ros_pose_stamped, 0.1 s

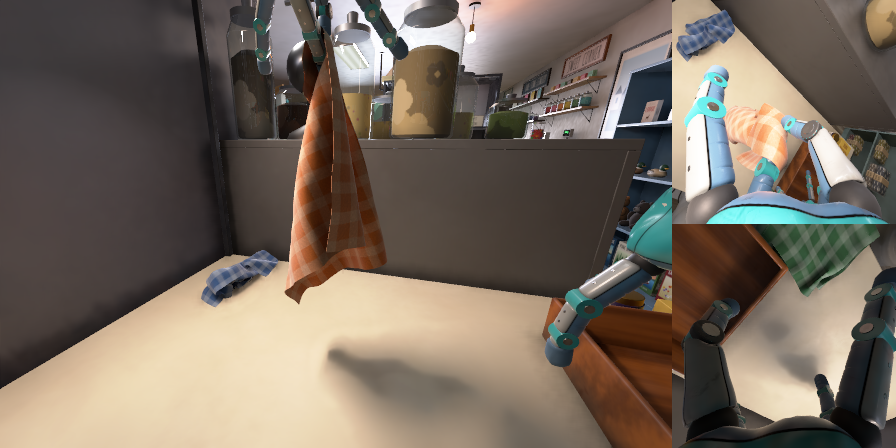R 368 -148 167, 0 0 -100, 0 100 0, 115, tips 0 -64 124, 96 0 109, 0 64 124, -95 0 109. L 484 140 403, 64 1 -77, 77 2 64, 0, tips 0 5 125, 75 0 122, 0 -3 127, -83 0 119. Base. Head 17 17. Camera 166 28 315, 91 28 -30, 30 -95 0
right_pose: {position: {x: 0.3682, y: -0.1483, z: 0.1673}, orientation: {x: 0.002, y: -1.000, z: 0.000, w: 0.000}}
right_gripper: {position: 0.1152}
right_thumb: {thumb_x: 0.0000, thumb_y: -0.0644, thumb_z: 0.1235}
right_index: {index_x: 0.0960, index_y: 0.0000, index_z: 0.1088}
right_middle: {middle_x: 0.0000, middle_y: 0.0642, middle_z: 0.1238}
right_ring: {ring_x: -0.0954, ring_y: 0.0000, ring_z: 0.1094}
left_pose: {position: {x: 0.4839, y: 0.1405, z: 0.4026}, orientation: {x: 0.657, y: 0.672, z: 0.242, w: 0.241}}
left_gripper: {position: 0.0000}
left_thumb: {thumb_x: 0.0000, thumb_y: 0.0050, thumb_z: 0.1246}
left_index: {index_x: 0.0748, index_y: 0.0000, index_z: 0.1223}
left_middle: {middle_x: 0.0000, middle_y: -0.0031, middle_z: 0.1267}
left_ring: {ring_x: -0.0830, ring_y: 0.0000, ring_z: 0.1188}
base: {forward: 0.0000, left: 0.0000, turn_left: 0.000}
head: {pan: 0.302, tilt: 0.299}

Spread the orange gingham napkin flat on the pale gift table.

right_pose: {position: {x: 0.3695, y: -0.1460, z: 0.1679}, orientation: {x: 0.008, y: -1.000, z: -0.007, w: -0.016}}
right_gripper: {position: 0.1001}
right_thumb: {thumb_x: 0.0000, thumb_y: -0.0562, thumb_z: 0.1230}
right_index: {index_x: 0.0966, index_y: 0.0000, index_z: 0.1082}
right_middle: {middle_x: 0.0000, middle_y: 0.0546, middle_z: 0.1233}
right_ring: {ring_x: -0.0965, ring_y: 0.0000, ring_z: 0.1088}
left_pose: {position: {x: 0.4840, y: 0.1408, z: 0.4021}, orientation: {x: 0.645, y: 0.683, z: 0.243, w: 0.240}}
left_thumb: {thumb_x: 0.0000, thumb_y: -0.0129, thumb_z: 0.1135}
left_index: {index_x: 0.0748, index_y: 0.0000, index_z: 0.1224}
left_middle: {middle_x: 0.0000, middle_y: 0.0247, middle_z: 0.1091}
left_ring: {ring_x: -0.0849, ring_y: 0.0000, ring_z: 0.1172}
head: {pan: 0.301, tilt: 0.300}
